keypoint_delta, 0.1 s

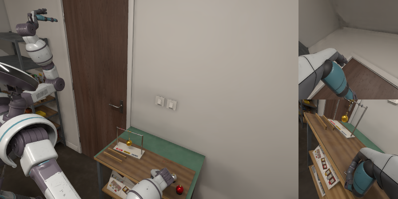R 98 1010 775, -8 100 1, -7 -1 100, 0, tips 24 49 132, 28 64 134, 9 55 82. L -760 30 1434, 60 -12 79, 76 40 -51, 119, tips 21 14 152, 30 -130 154, 6 -130 154. Base. Camera 1016, 3 43 90, 100 -7 0

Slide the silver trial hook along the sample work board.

R481502514498500498503500507t501502500i500499500m500500500 L501500500t500500500i500500500m500500500 B500500500
